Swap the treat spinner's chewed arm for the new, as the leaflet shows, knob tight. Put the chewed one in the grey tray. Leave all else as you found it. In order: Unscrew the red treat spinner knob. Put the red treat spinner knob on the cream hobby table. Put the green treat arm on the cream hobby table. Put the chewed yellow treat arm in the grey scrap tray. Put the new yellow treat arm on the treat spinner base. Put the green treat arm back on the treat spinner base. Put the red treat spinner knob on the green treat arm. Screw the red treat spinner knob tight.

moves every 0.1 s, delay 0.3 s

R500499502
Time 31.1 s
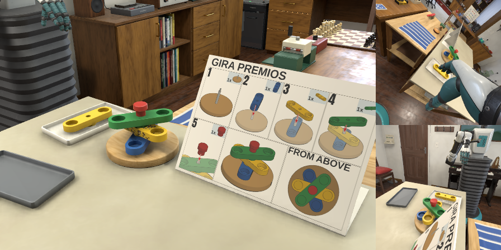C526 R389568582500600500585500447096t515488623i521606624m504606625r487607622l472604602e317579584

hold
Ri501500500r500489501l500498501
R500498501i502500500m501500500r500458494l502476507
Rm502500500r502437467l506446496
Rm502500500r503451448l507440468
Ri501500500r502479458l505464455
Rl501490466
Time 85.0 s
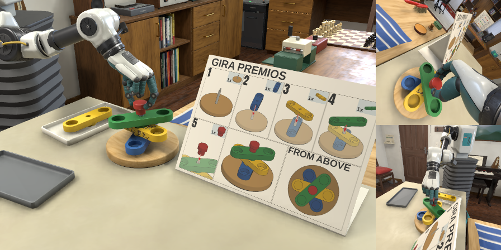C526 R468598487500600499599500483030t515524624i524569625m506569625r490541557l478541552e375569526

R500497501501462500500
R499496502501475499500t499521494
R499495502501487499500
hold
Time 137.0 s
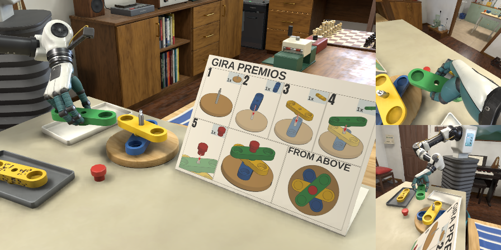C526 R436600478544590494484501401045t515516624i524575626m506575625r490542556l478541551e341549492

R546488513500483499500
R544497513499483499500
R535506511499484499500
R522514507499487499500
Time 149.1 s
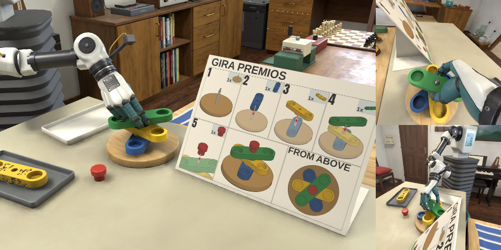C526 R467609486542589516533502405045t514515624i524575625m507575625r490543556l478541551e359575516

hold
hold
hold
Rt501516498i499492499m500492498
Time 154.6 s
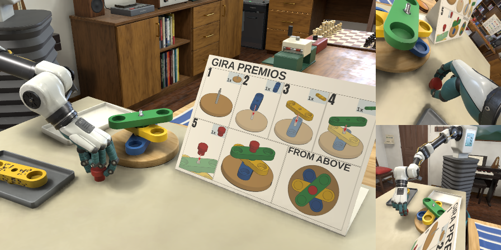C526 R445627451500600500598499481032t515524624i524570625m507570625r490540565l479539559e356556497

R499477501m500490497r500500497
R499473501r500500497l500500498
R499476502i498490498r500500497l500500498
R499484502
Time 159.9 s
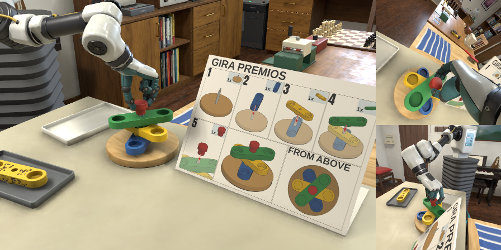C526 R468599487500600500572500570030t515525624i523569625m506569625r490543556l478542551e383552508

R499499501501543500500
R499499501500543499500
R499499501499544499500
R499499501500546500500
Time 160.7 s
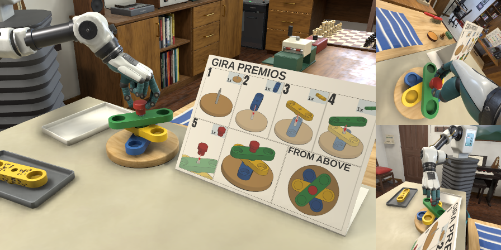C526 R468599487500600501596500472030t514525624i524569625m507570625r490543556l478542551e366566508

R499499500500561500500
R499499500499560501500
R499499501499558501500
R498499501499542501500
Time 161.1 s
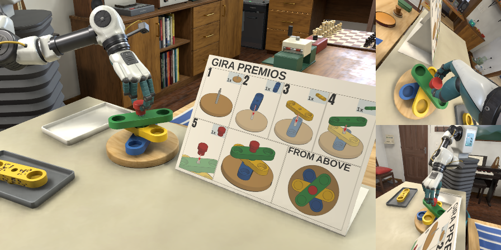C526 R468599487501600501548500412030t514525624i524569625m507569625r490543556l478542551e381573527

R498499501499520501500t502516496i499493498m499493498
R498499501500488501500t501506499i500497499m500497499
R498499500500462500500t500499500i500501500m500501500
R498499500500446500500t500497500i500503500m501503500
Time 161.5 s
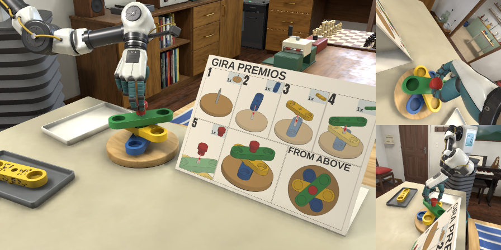C526 R468599487501600500483500401030t514524624i524569625m506569625r490543556l478542551e396566537

R498499501499441500500t499496500i500505500m500505500
R499498501499439500500t500495500i500506500m500506500r500499502l500500502
R499497502500440500500i500504500m500503500r500498506l501498505
R500496502501442499500t501498500i500501500m500501501r500499504l500499503
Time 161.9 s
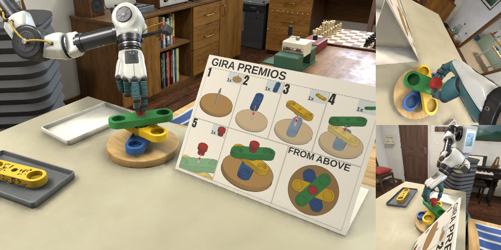C526 R467600487500600500544500410037t514521624i524572625m507572625r490543556l478542551e380573527

R499496502501445499500r500497504l501498505
R499496502500450499500r500498504
R500497502500454499500
R500497501501456499500l500500502
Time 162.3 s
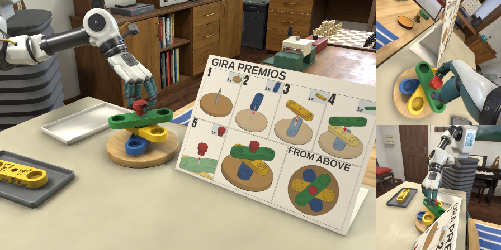C526 R467600487499600500592501460044t515517624i524576625m506576625r490541561l478540555e366565508

R500497501501456499500t500501500r500501501
R500496501500457499500r500501501
R500497501500458499500t500504500i500497500m500496500r500501501
R500497502501468500500t500511500i500490500m500495500r500500501
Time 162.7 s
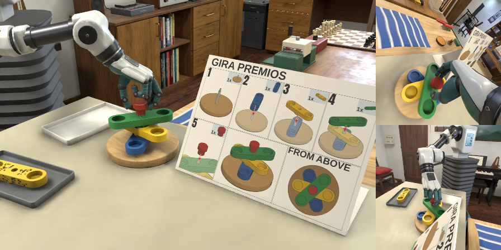C526 R467600487499600499598501522043t515517624i524576625m506575626r490539564l479539559e369557503

R499497503501481500500t500507500m500494500
R498497502500492500500t500504500i500495500m500494500
Rt500503499i500498499m500499499
R498498501t501511497i499495498m500496498r500500499l500500499
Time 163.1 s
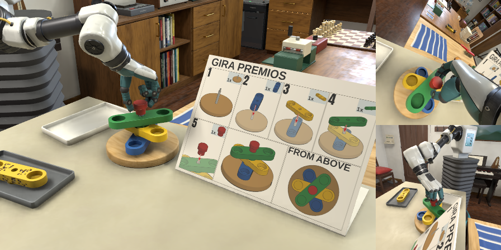C526 R468599487500600500575500566033t515523625i524570626m506571626r490540566l479539559e383553508

Rt501518495i499491498m500493497r500500497l501500497
Rt501521495i498489498m500491497
R498497501499506500500r500500497l501501497
R498498501499521500500m499491497r500500497
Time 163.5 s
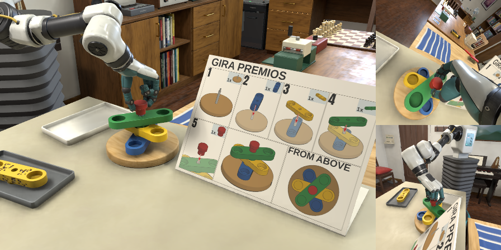C526 R468599487500600500572500569031t515524624i524569625m506570625r490540564l479539558e383552508

R498498500499535500500r500500497l500500498
R498498500500542500500t502520494r500500497l500500498
R499498501500543499500
R499498501500543499500i499489497r500501497l500501498
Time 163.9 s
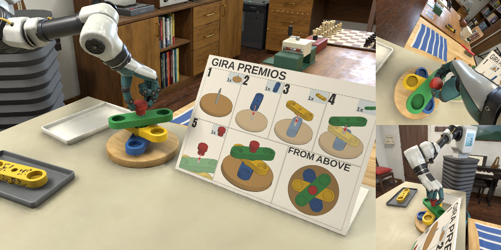C526 R468599487499600499587501549030t514524624i524569626m506570625r490540561l479540555e374556504

R499498501500544499500
R499498501500546500500
R499498501500549500500t503519495r499501499l500501498
R499498501499553500500
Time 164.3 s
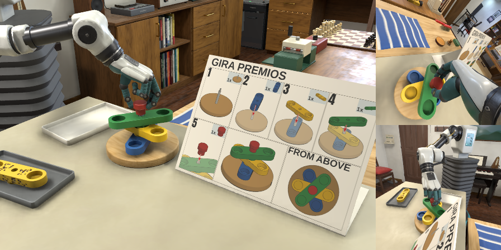C526 R468599487500600500600500491030t514525624i524569626m506570625r490541557l479541553e365561504

R499498501499557500500
R499498501500560501500r500502499
R499498501500560501500
R499498501499560501500
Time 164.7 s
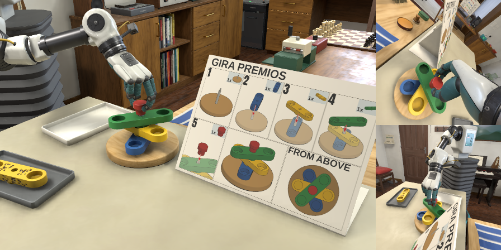C526 R468600487501600501560500420030t515525624i524569626m506570625r490541556l478542551e373572519

R498498501499554501500
R498497501499535501500
R498497501500510501500t501513497i499493498m500494498
R498498500500479500500t500503500i500498500m500499500
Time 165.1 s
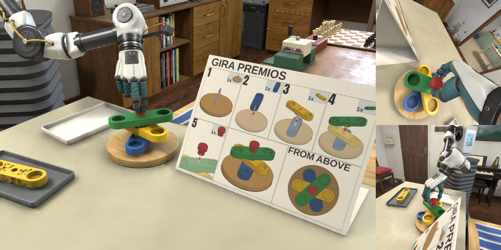C526 R468600487501600500493500400030t515524624i524569625m506569625r490543556l478542551e393568536

R498498500500456500500t500498500i500501500m500501500
R498498501500444500500t500497500i500504500m500504500
R499498501500440500500t499495500i500506500m500507500r500499501l500500501
R500498501500439500500t499495500i500506500m500505500r500498504l500498504
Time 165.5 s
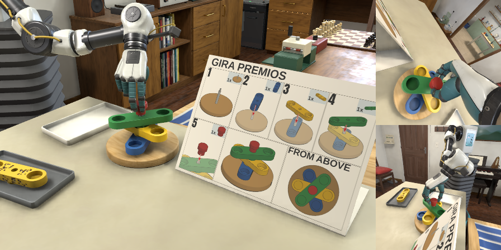C526 R468599487500600500510500401033t516523625i524570626m506570625r490543556l478542551e389571533

R500498502500441500500t499497500i500503500l501497504
R500497502501444499500r500499506l500499504
R499497502501447499500l500500502
R499497502501451499500i500499500r500500504l500500502
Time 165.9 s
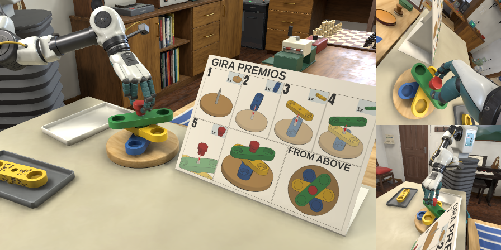C526 R467600487499600499580500440044t515517625i524577626m506576625r490541559l478540554e371570516

R500497502501455499500
R500497500501457499500r500500502l501500502
R500497500501457499500
R500497501501457500500r500500501l500500502
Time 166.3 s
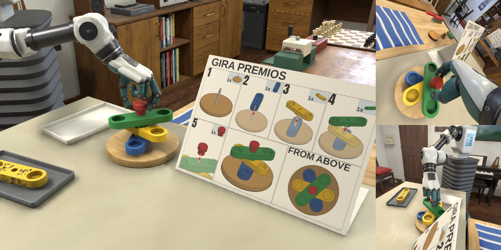C526 R467600487499600499599501512044t515517625i524576626m506576625r490541564l478539557e366560504

R500497502501460500500t500508500i500494500m501493500l500500502
R500497503500472499500t500511500m501489500
R499497503500485499500t500506500i499494500m500495500
Rt500501500
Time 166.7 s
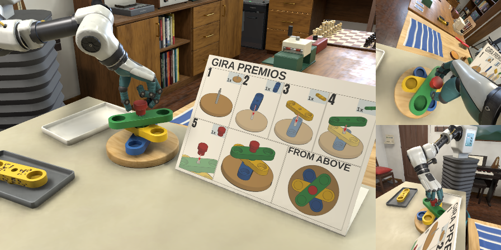C526 R467600487499600500581501559040t515519625i524574626m506574625r490541566l478539559e379554506

R498498501500498500500t500509498i499496499m500496498r500500499l501500499
Rt501517495i499493498m500492497r500500497l501500497
Rt501522493i499490497m500490496
Rt500517495i499492498m500492497r500500497l501500497
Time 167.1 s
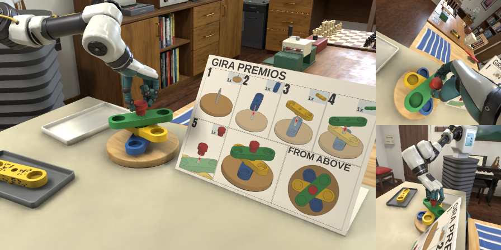C526 R468599487500600500572500570032t515523625i523570626m506570625r490541565l479539559e383553508

R499498501500511500500t500514497i500494499m500493498r500500497
R499498500499527500500l500500498
R498498500499539500500t501515497i499493499r500500497l500500498
R498498501500542500500t501517496i499492498m499492498l500500498
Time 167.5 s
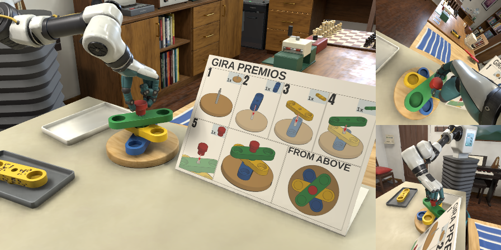C526 R468600487500600500575500566031t515524624i524569625m507569625r490541562l479539556e382553507

R499498501500542499500t501519495i498491498m499490497r500501497l500501498
R499498501500543499500i498490497l500501498
R499498501500545499500t502516496i499492498m500491497
R499498501500546500500t502518495i499491497m500490496r499501499l500501499
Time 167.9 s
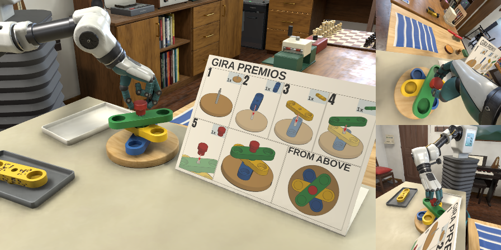C526 R468600487500600500599500517030t514524624i524569625m506570625r490541558l479540553e367558503

R499498501500550500500t502519495i499490498l500501499
R499498501500555500500r500501499
R499498501500559500500r500501499
R499498501499560501500
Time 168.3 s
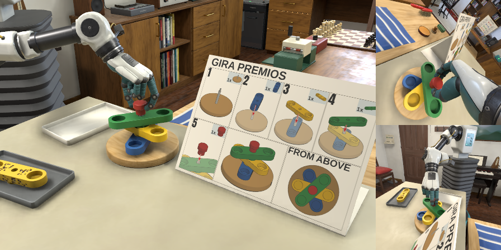C526 R468600487500600500589500454030t515525624i524569625m507570625r490542557l478541552e367568511

R499498501499560501500
R499498501500560501500
R498498501500549501500
R498497501499529501500
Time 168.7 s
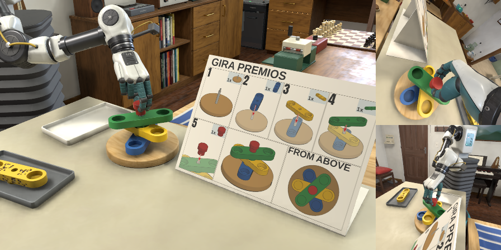C526 R468600487501600500516500401030t515524624i524569626m507569625r490543556l478542551e384572530

R498498501499501501500t501510498i499495499m500495499
R498498501500471500500t501500500i500499500m500499500
R498498500500451500500t500498500i500502500m500502500
R498498500500442500500t499496500i500504500m500504500
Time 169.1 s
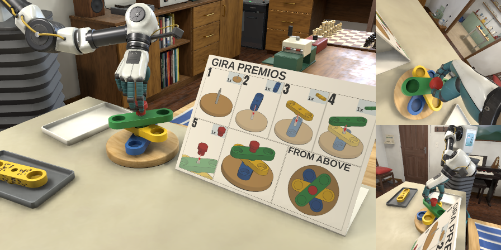C526 R468600487500600500485500401030t515524624i524569626m507570625r490543556l478542551e395567537

R499498501500440500500t498495500i500507500m500507500r500499502l500499501
R500498502500439500500t499495500m500504500r500497503l500499504
R500498502500441500500t500498500i499502500r500498506l500499503
R500497502501445499500r500499504l501499505
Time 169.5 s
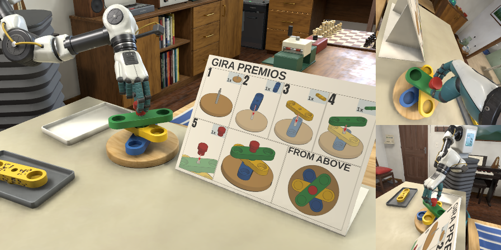C526 R467600487500600500563500422042t514519625i525575626m507575625r490542557l478541552e377573524

R499497502501449499500l500500503
R499497501501453499500r500500502l500500503
R500497501501455499500r500500502
R501497500501457500500r500500502
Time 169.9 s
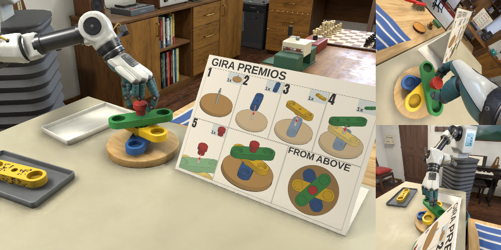C526 R467600487499600499598500478044t515517625i524576626m507576625r490540562l478540557e365564507

R500497500501457500500r500500502l501500501
R500497501501457500500r500500502
R500497502501464499500t500511500i500494500m500490500l501499501
R500497503501477499500
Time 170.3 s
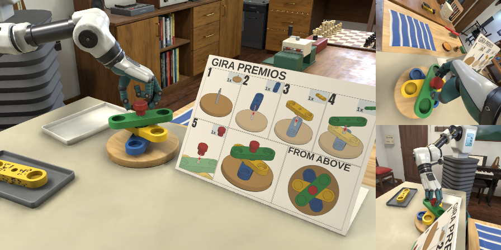C526 R467600487499600499589501545044t515518625i524576626m507576625r490540565l478540559e372557504

R498497502500488500500t500505500i500494500m500495500
hold
Rt500509498i500496499m500495498
Rt501517496i499493498m499491497r500500497l500500498
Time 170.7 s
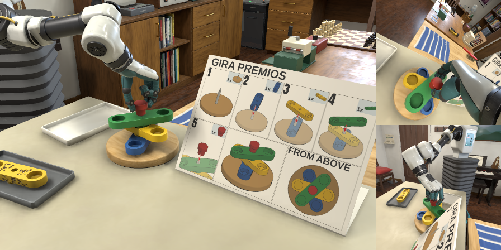C526 R468600487500600500572500570033t515522625i524570626m507570626r490540566l479539559e383553508

Rt502523493i499490497m499489496
R498498501500502500500r500500497l501500497
R499498501500515500500i499490498m500488496r500500497
R499498501499531500500l501501498
R498498501499540500500r500500497l500500498
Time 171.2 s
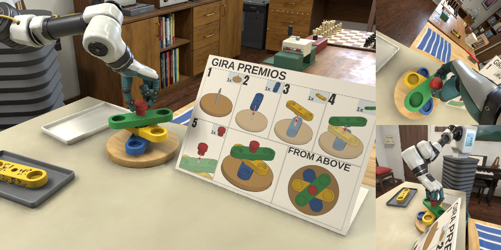C526 R468600487500600500572500569030t515524624i524569625m506569625r490540563l479539557e383553508

R498498501500542499500
R499498501500542499500t502521494r500501497l500500498
R499498502500544499500
R499498502500546500500i498489497l500501498
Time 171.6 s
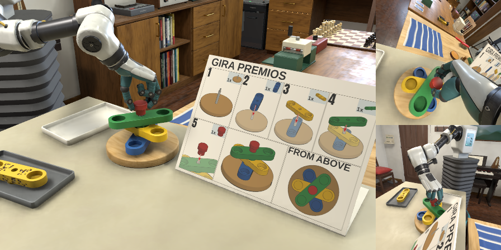C526 R468600487500600500596500527030t515525624i524569626m506569626r490540560l479539555e369557503

R499498501500548500500
R499498501500552500500r500501499
R499498501500556500500
R499498501500560501500r499501499l500501499
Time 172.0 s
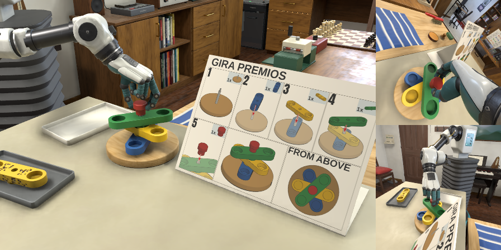C526 R468600487500600500596500473030t515525624i524569626m506569626r490541558l479540553e366566509

R499498501500560501500
R499498501500560501500
R498498501499558501500m500489496r500502499
R498497502499544501500
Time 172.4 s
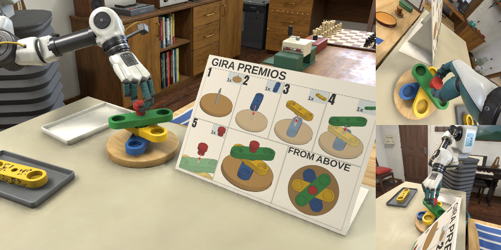C526 R468600487501600501549500413030t515524624i524569625m506569626r490542557l478541552e381573527

R498497502500522501500t501519495i499492498m500491497
R498497501500491501500t500508499i500496500m500496499r500499500
R498498501500464500500t500499500i500501500m500501500
R498498501500447500500t500497500i500503500m500503500
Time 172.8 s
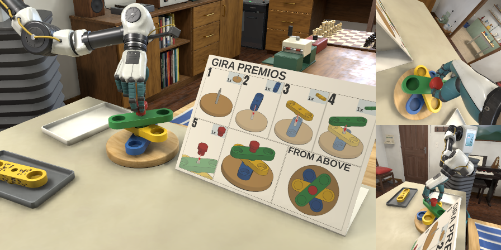C526 R468600487501600500483500401030t515524624i524569625m506569626r490543556l478541551e396566538

R499498501500441500500t499496500i500505500m500505500
R500498501500440500500t499495500i500506500m500506500r500500503l500500502
R500498501500439500500i500504500r500499503l500499503
R500498502501442500500t500499500i500501500r500498507l501498506
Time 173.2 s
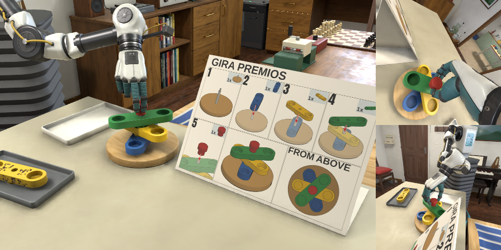C526 R467600487500600500532500405035t515521625i524572626m506571626r490542556l478541551e381573527

R499497502501445499500r500499505
R499497502501449499500r500500504l500500503
R499497502501453499500m500499500r500500502l500500502
R500497502501456499500r500500502
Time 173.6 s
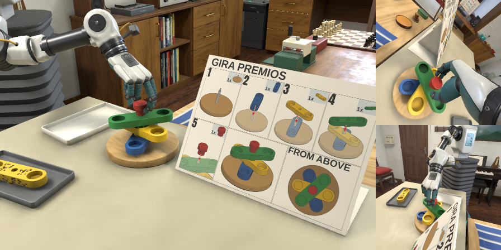C526 R468600487499600499591501458044t515517625i524576626m506576626r490540562l478540556e366566509

R500497501501457499500r500500502
R500497500501457500500l501500501
R500497501501458500500t500503500i500496500m500497500
R500497503501467499500t500506500i500494500m500494500
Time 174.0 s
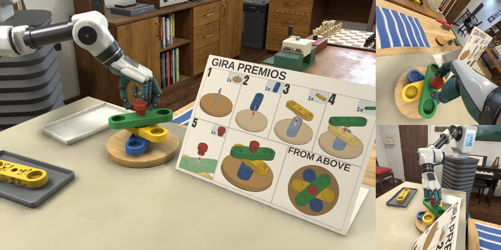C526 R467600487500600499598501521043t515518625i524576626m506576626r490540565l478539559e369557503

R500497503500480499500i500494500m500494500
R498498502500491500500t500505500i500494500m500494500
Rt500503499i500498499m500498499
R498498501t500511497i499495498m500496498r500500498l500500499
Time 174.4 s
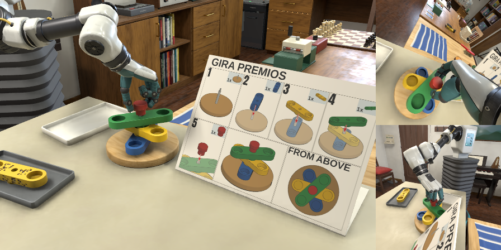C526 R468600487500600500575500566035t515522625i524571626m506571626r490541566l479539559e382553508

Rt501519495i499492498m500492497r500500497l500500497
Rt501521495i499490498m500491497r500500497
R499497501499505500500t501520495i499490498m500490497r500500497l501500497
R499497500499520500500r500500497
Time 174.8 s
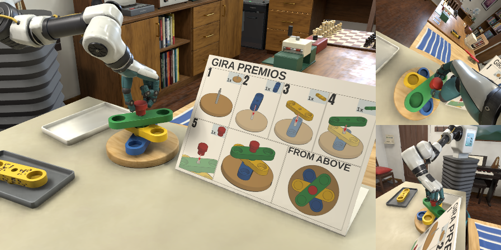C526 R468600487500600500572500570031t515523624i524569625m506570625r490541564l479539558e384552508

R498498500499534500500r500500497l500501498
R498498501500541499500r500500497l500500498
R498498501500543499500
R499498501500543499500i498490497r500501497l500501498
